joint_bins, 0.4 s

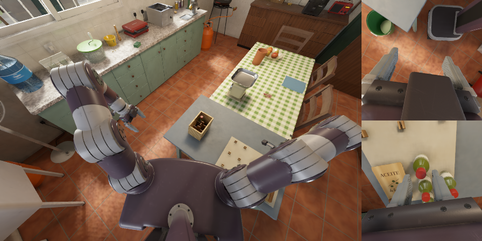R joints 58 50 22 93 1 15 62, 267 -515 151, 0 1 -100, 86 -51 0, 42. L joints 33 22 30 99 24 48 -150, 360 299 307, -5 -40 -92, -99 14 0, 94. Torso joints 869. Base. Camera 10 5 950, 52 6 -85, 11 -99 0

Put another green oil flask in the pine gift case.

128 128 129 128 127 126 128 113 128 128 128 128 128 128 128 255 128 128 128 128
